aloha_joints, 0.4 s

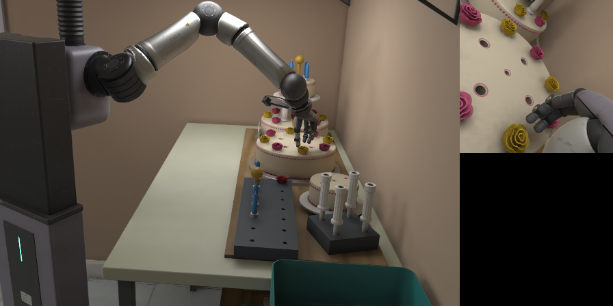R joints 128 19 -57 91 90 -53 -105, 437 -511 135, 0 0 -100, 99 -10 0, 36, tips 12 15 104, 20 63 105, 5 64 105, -8 34 53. Torso joints 774. Base. Camera -799 -1044 547, 80 51 -32, 54 -84 3
[2.238, 0.330, -0.987, 1.580, 1.577, -0.920, -1.830, 0.45, 0.012, 0.015, 0.104, 0.020, 0.063, 0.105, 0.005, 0.064, 0.105, -0.008, 0.034, 0.053, 0.774, 0.000, 0.000, 0.000]

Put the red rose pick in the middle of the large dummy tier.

[2.356, 0.342, -1.088, 1.858, 1.671, -0.920, -2.050, 0.46, 0.012, 0.015, 0.104, 0.020, 0.063, 0.105, 0.005, 0.064, 0.105, -0.008, 0.034, 0.055, 0.774, 0.000, 0.000, 0.000]
